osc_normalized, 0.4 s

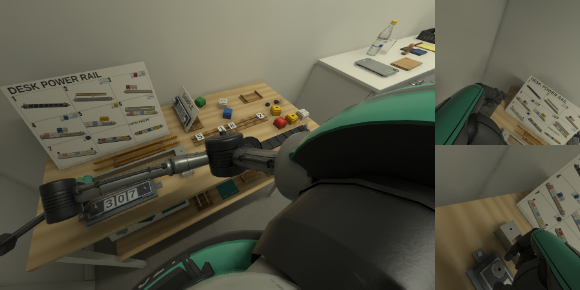R 421 170 51, 1 0 -100, 95 30 1, 22, tips 15 21 124, 15 72 125, 6 43 74, -10 40 66, -21 39 59. L 382 329 486, 34 -75 -57, -79 -55 25, 96, tips 15 12 123, 21 -106 124, 4 -106 125, -13 -107 122, -28 -104 102. Base. Head -34 49. Camera 83 -44 538, 51 -37 -78, -57 -82 2

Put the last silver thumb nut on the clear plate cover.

[0.053, -0.402, 0.325, 0.013, 0.007, -0.156, 0.54, 0.000, 0.000, 0.000, 0.000, 0.000, 0.000, 0.000, 0.000, 0.000, 0.000, 0.000, 0.000, 0.000, 0.000, 0.000, 0.000, 0.000, 0.000, 0.000, 0.000, 0.000, -1.00, 0.000, 0.000, 0.000, 0.000, 0.000, 0.000, 0.000, 0.000, 0.000, 0.000, 0.000, 0.000, 0.000, 0.000, 0.000, 0.000, 0.000, 0.000, 0.000, 0.000]
